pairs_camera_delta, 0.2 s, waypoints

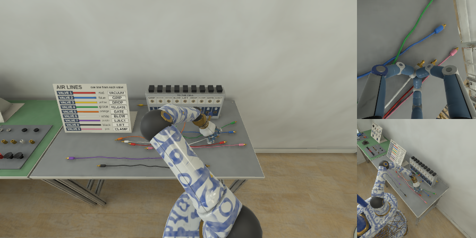R 216 108 872, 54 53 65, 50 43 -76, 8, tips 0 -15 133, 7 4 129, -10 8 132. Base. Head 0 48. Camera 1594, 0 -67 -74

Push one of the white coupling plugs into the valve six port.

position x=-25 y=-23 z=-21 rotation rx=+0.5 ry=-6.8 rz=-5.3 grip=-8 thumb thumb_x=+0 thumb_y=+8 thumb_z=-5 index index_x=-3 index_y=-2 index_z=-1 middle middle_x=+6 middle_y=-7 middle_z=-5 | base forward=+0 left=+0 turn_left=+0.0 | head pan=-0.1 tilt=+0.0
